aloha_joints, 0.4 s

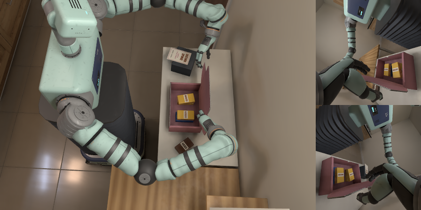R joints 57 43 -25 72 147 -117 -58, 522 -172 239, 20 36 -91, -57 80 19, 43, tips 12 11 104, 18 68 105, 4 67 105. L joints 68 45 -47 70 153 -100 -71, 529 118 239, 18 -37 -91, 61 77 -19, 60, tips 13 -3 105, 18 -75 105, 4 -75 105. Torso joints 307. Base. Camera 330 -521 1250, 0 38 -92, 100 2 1
[1.184, 0.790, -0.827, 1.217, 2.667, -1.737, -1.231, 0.74, 0.013, -0.003, 0.105, 0.018, -0.075, 0.105, 0.004, -0.075, 0.105, 0.989, 0.745, -0.434, 1.263, 2.565, -2.035, -1.008, 0.54, 0.012, 0.011, 0.104, 0.018, 0.068, 0.105, 0.004, 0.067, 0.105, 0.307, 0.000, 0.000, 0.000]

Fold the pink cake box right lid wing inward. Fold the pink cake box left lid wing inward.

[1.186, 0.785, -0.828, 1.210, 2.665, -1.737, -1.232, 0.74, 0.013, -0.003, 0.105, 0.018, -0.075, 0.105, 0.004, -0.075, 0.105, 0.989, 0.745, -0.434, 1.263, 2.565, -2.035, -1.008, 0.54, 0.012, 0.011, 0.104, 0.018, 0.068, 0.105, 0.004, 0.067, 0.105, 0.307, 0.000, 0.000, 0.000]
